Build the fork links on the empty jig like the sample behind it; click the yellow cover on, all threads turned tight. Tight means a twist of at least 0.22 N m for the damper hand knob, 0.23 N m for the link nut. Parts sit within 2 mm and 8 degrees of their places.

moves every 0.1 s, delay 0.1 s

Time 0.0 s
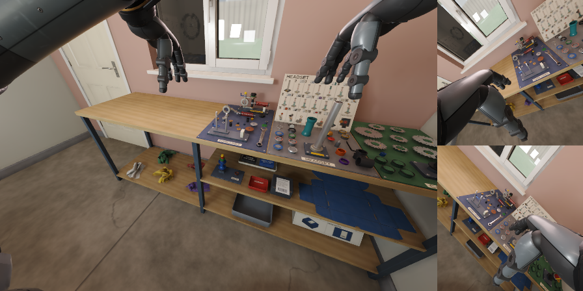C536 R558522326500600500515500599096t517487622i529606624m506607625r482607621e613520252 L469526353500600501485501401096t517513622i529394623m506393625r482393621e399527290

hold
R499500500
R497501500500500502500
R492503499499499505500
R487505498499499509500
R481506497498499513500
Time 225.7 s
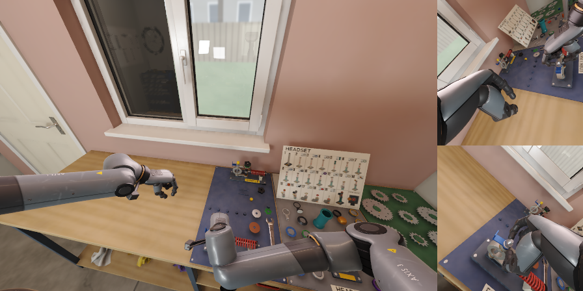C536 R499659317499600501505499600011t517528607i526567609m506544575r487541566e588599282 L450630342500600501421501438003t517468623i525440625m506456575r487460566e379545264

R501501517i500496499
R495500520
R491500508i500499500
R489500498i500501500e491500505
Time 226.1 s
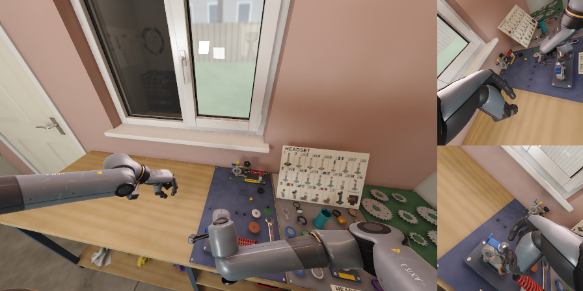C536 R500660322499600501505499600011t516526608i526564609m506544575r487541566e587598283 L449629342500600501421501438003t517468623i525440625m506456575r487460566e378545265

R486500497500500500500i500501500
R485500499t504502499
R484499503
R490499497t504503499
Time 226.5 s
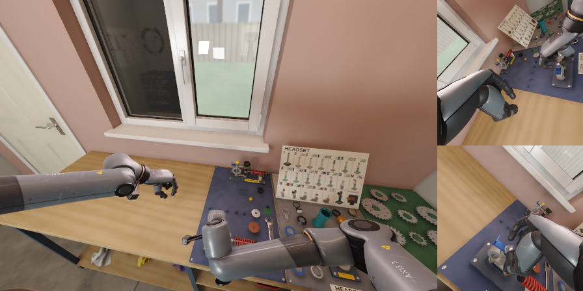C536 R494660321500600501505499600012t517526608i526565609m506544575r487541566e582600285 L449629342500600501421501438003t517468623i525440625m506456575r487460566e378545265

R499500483t502503499
R506500479t500501500
R509500491t498499500
R511500502
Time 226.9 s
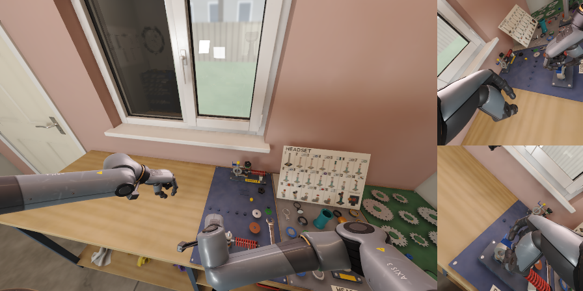C536 R494660316500600501505499600009t519529607i526565609m506544575r487541566e583601283 L450630342500600501421501438003t517468623i525440625m506456575r487460566e379545264

R513501505e511493499
R517502503
R519502499 L503500500
R513501503i500497499
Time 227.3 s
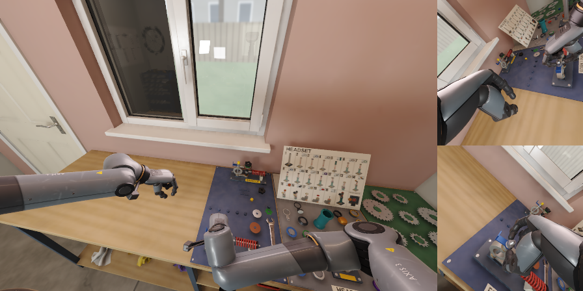C536 R499660317500600501505499600011t517528607i526567609m506544575r487541566e588599282 L450630342501600501421501438003t517468623i525440625m506456575r487460566e380545264

R503501516i499496499
R493500520
R489499509i500499500 L497501501
R489500498i500501500
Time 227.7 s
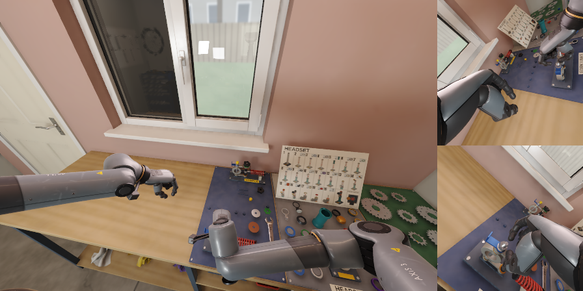C536 R500660323500600501505499600010t517527607i526564608m506544575r487541566e587598283 L449630342500600501421501438003t517468623i525440625m506456575r487460566e378546265

R486500495t504501500
R482500496t506501500e485503506 L499499499
R480500500t508501500e485501507
R485500497t508502499
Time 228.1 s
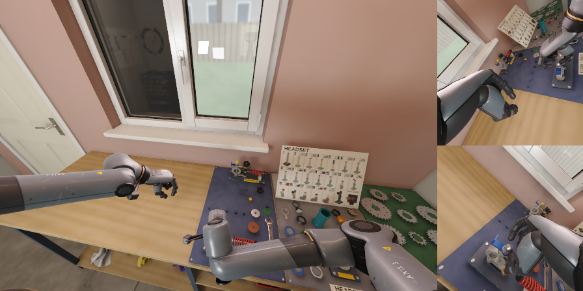C535 R495660321499600501505500600011t513526608i526565609m506544575r487541566e582599285 L449629342500600501421500438003t517468623i525440625m506456575r487460566e377545265

R497501484
R507500480t500501500
R512500490t498500500 L505498499
R513501500t497500500
